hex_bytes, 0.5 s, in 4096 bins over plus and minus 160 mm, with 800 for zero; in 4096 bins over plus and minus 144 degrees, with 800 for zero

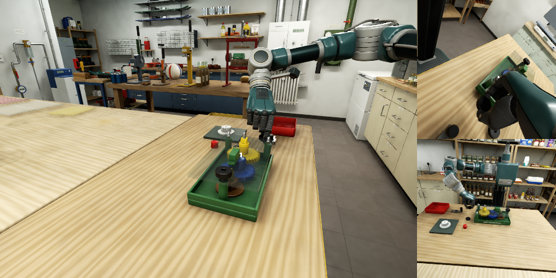R 161 229 588, 1 100 0, -9 0 -100, 12, tips 16 29 124, 15 67 125, 6 45 63, -10 43 56, -22 42 51. Base. Camera 290, 0 37 93, 100 1 0

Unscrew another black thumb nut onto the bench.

7FB7D59B07F9802A66FFF800800800800800800800800800800800800800800800800800800
